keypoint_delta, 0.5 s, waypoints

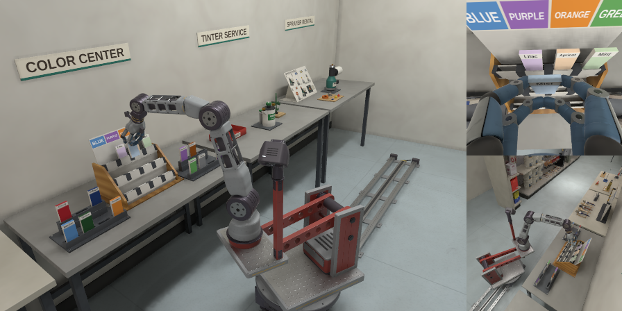R -548 618 1608, -40 86 32, 63 -1 78, 43, tips 18 -28 146, 18 31 146, -18 4 140, -18 -6 140. Base. Camera 903, -2 41 91, 100 6 0

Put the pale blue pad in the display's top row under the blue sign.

R397482456514504508496504485t500535485i500451475m500479487r500522487 B500500500
